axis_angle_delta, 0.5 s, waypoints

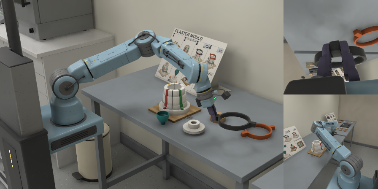R 428 -548 957, 16 -34 -93, 91 42 0, 15. Base. Camera -694 -1514 1714, 56 72 -41, 78 -63 -4

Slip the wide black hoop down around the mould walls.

position: 1.5 3.9 3.5; rotation: 0.00 0.00 1.00 19.0; gripper: 0.0
base: 0.0 0.0 0.0
